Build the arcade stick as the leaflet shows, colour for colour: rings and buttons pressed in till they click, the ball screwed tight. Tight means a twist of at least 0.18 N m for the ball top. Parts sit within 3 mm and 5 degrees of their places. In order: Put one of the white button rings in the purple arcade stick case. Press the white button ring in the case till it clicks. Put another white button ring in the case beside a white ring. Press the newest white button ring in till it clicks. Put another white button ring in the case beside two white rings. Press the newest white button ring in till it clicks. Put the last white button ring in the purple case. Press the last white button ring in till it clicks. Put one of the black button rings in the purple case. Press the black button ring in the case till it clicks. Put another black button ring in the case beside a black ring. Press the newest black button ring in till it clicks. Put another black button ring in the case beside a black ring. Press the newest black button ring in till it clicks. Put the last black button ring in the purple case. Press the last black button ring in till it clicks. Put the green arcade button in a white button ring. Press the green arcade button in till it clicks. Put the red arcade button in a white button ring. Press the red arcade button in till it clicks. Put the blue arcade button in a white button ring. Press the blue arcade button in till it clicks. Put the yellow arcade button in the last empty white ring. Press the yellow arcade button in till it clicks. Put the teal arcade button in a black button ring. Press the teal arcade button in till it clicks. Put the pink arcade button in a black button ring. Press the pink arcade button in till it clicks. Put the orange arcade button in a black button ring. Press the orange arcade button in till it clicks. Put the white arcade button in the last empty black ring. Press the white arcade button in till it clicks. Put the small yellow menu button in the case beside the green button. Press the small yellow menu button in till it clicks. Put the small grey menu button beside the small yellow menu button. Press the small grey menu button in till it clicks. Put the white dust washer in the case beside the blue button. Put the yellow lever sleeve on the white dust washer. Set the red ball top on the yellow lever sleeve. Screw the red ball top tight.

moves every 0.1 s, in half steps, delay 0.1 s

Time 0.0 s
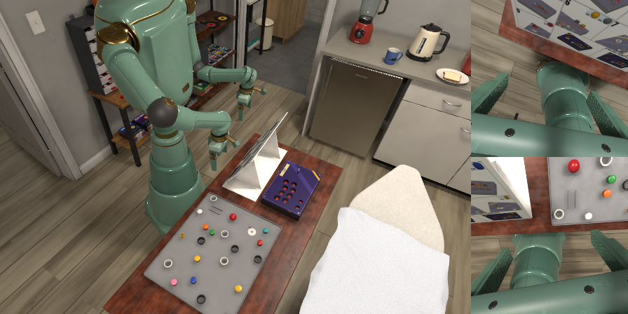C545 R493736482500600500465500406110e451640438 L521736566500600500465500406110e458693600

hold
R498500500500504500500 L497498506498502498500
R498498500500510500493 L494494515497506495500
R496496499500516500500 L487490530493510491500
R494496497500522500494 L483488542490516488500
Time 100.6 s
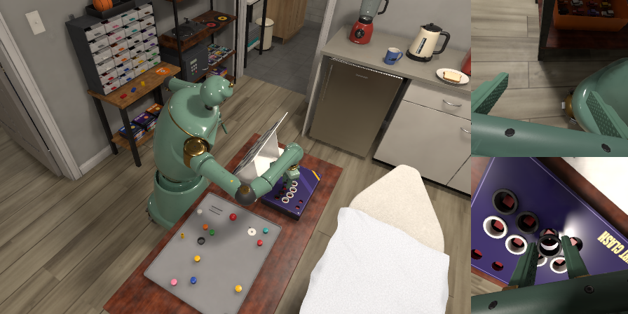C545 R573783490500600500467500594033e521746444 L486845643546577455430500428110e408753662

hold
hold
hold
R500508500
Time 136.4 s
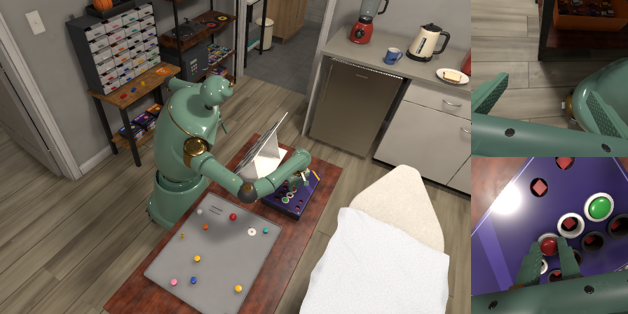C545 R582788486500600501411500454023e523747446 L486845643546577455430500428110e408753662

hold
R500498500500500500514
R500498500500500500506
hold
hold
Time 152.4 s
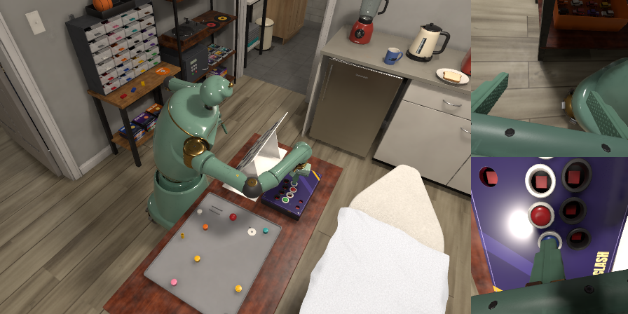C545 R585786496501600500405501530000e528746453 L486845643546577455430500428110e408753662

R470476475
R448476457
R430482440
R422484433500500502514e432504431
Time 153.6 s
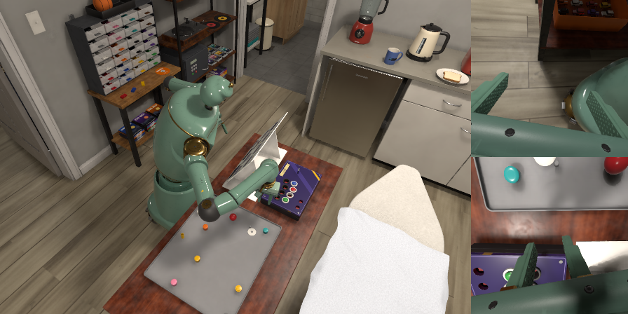C545 R542780459501600500404501529036e485744422 L486845643546577455430500428110e408753662

R418502430
R418504430
R416504428
R416504428
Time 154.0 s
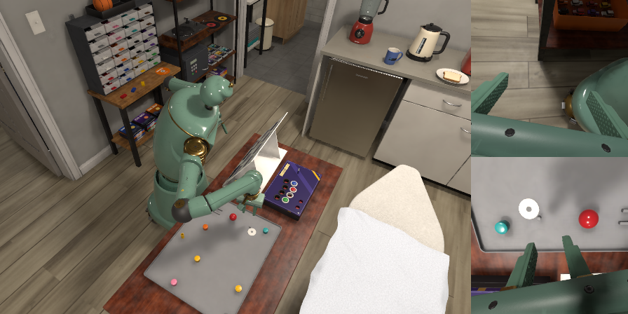C545 R524781443501600500404501529036e460741418 L486845643546577455430500428110e408753662

R418506430
R418508430e405492527
R418510428
R418510428
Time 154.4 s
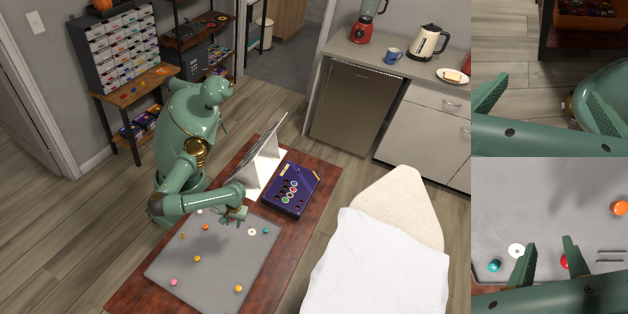C545 R507783428501600501404501529036e437739423 L486845643546577455430500428110e408753662

R418512430500498502500
R420514431e438492537
R420516431e446498536
R420518433e454496533
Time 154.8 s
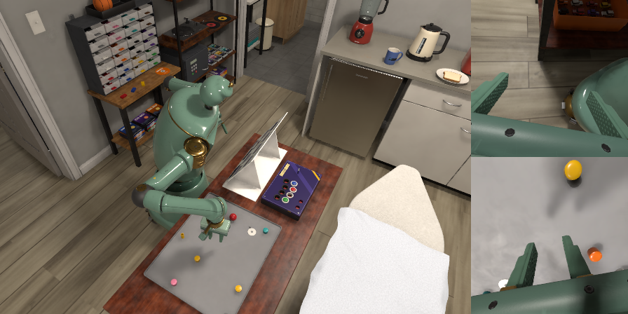C545 R489786413501600501404500529036e421736431 L486845643546577455430500428110e408753662

R428518440e465496527
R441516450
R457514463
R472512475
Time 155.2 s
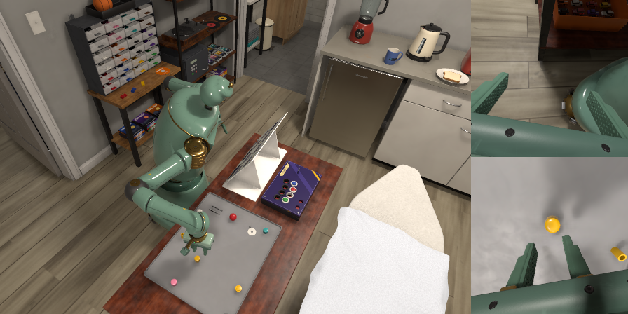C545 R475790401501600501404500529036e413736437 L486845643546577455430500428110e408753662

R486506488
hold
hold
hold
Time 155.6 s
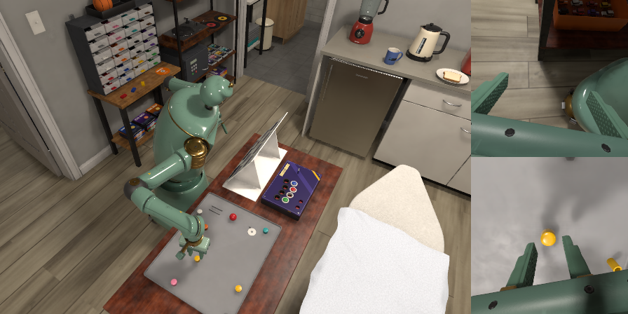C545 R472791398500600501404500529036e411736438 L486845643546577455430500428110e408753662

R502512500
R502524500
R502526500
R500522500
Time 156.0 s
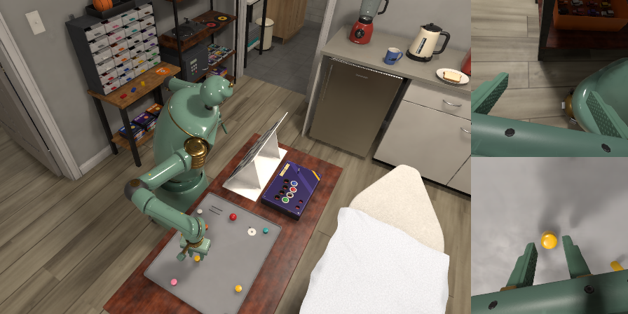C545 R473794398500600501404500529036e412736438 L486845643546577455430500428110e408753662

R500516500e498514500
R500512500
hold
hold
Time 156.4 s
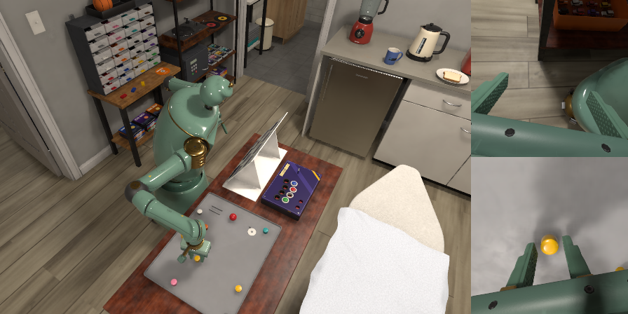C545 R473798398500600500404500529036e412739438 L486845643546577455430500428110e408753662

R500500500500500500464
hold
hold
hold
R498498500
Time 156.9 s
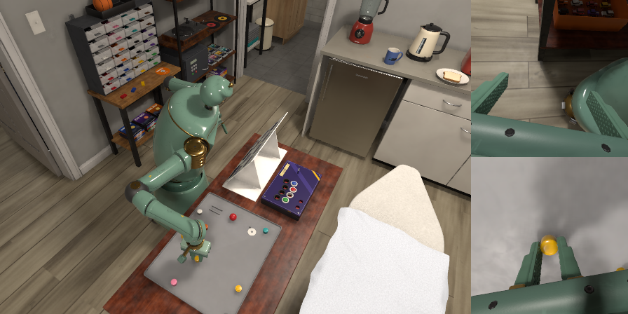C545 R473798398500600500404500529023e412739438 L486845643546577455430500428110e408753662

R498492500
R500482500
R500468500
R500460500
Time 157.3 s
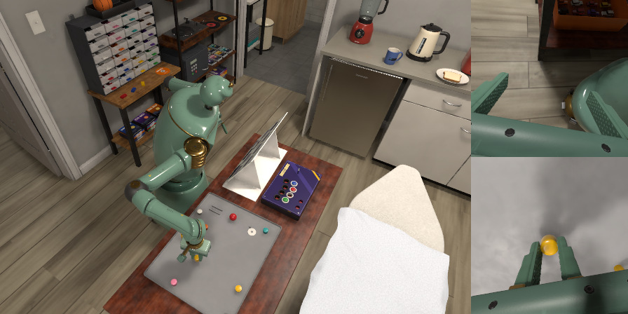C545 R473795398500600500404500529023e412738438 L486845643546577455430500428110e408753662

R500458500
R500464502e500490502
R500480500
R500494500
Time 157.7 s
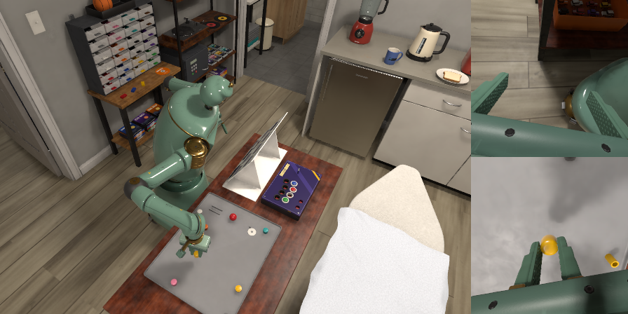C545 R473787398500600500404500529023e412734438 L486845643546577455430500428110e408753662

hold
hold
R509492507
R522484518
R538478530
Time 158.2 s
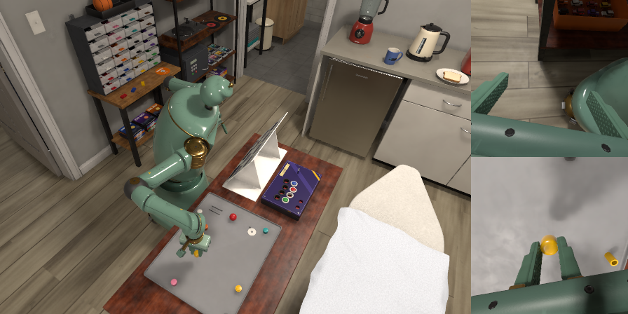C545 R474787399500600500404500529023e412734438 L486845643546577455430500428110e408753662

R553476539
R567476549e535504473
R574478556e543508468
R578480559e550508465
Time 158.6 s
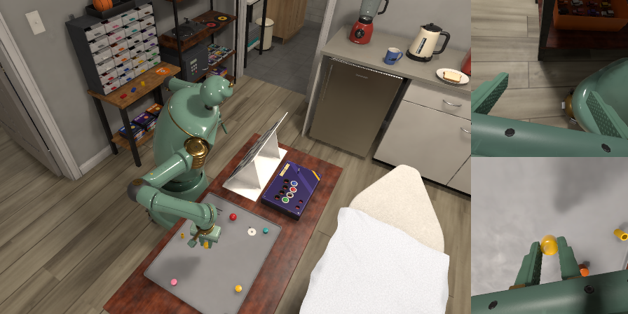C545 R484782407500600500404500529023e417733434 L486845643546577455430500428110e408753662

R579484561e561508463
R581486561e569512462
R579490561
R581490561
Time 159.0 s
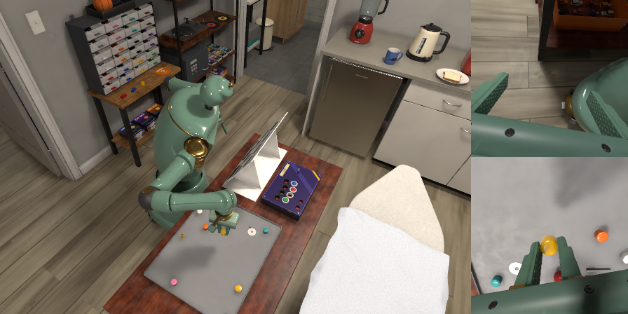C545 R501778420500600500404500529023e430735426 L486845643546577455430500428110e408753662

R579492561500500498500
R579494561
R581496561
R581498561
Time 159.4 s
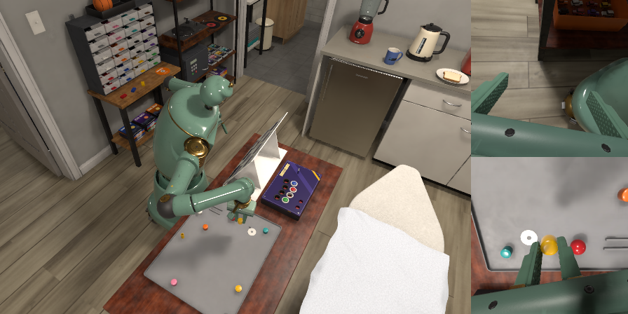C545 R519776434500600500404500529023e450738420 L486845643546577455430500428110e408753662

R579498561
R579498561
R579500561
R579504561e600512522
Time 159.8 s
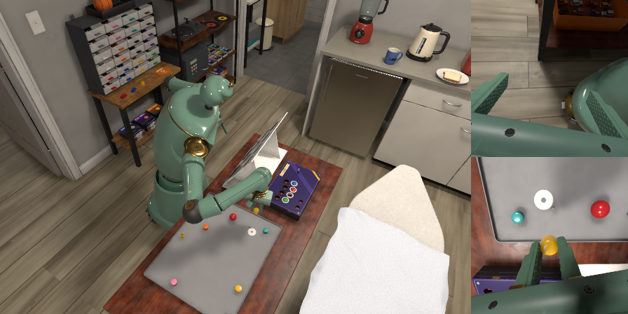C545 R536776447500600500404500529023e473744419 L486845643546577455430500428110e408753662

R581504561e593502527
R579504561e586496532
R579506561e583492537
R580508559e580494543
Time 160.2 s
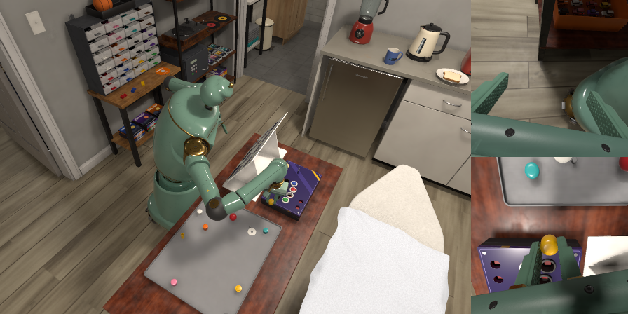C545 R554777460499600500404499529023e495745425 L486845643546577455430500428110e408753662

R578510557
R569512551
R558512544
R543512533e534496530
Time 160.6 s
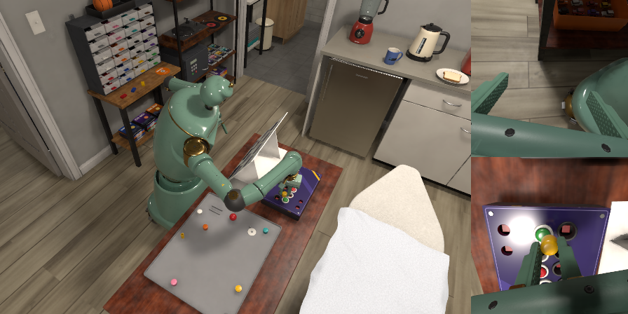C545 R570779473499600500404499529023e512744435 L486845643546577455430500428110e408753662

R527508520
R513504508
hold
hold
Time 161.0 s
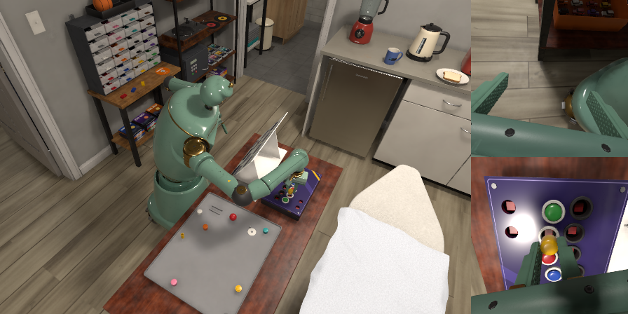C545 R577781478500600500404500529023e517743440 L486845643546577455430500428110e408753662

R498498500
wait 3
R498498500
hold
hold
R498508500
R500516500
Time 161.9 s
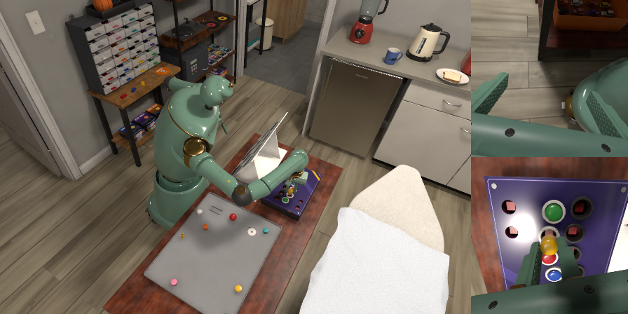C545 R577781478500600500404500529023e517744440 L486845643546577455430500428110e408753662

R500518500
R500512500
R498508500
R498510500
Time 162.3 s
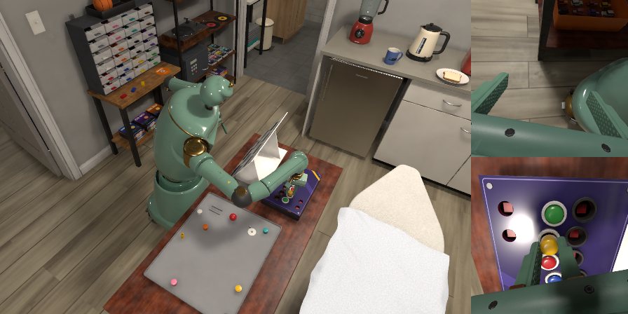C545 R577784478500600500404500529023e517745440 L486845643546577455430500428110e408753662

R498512500
R500512500
R500508500
hold
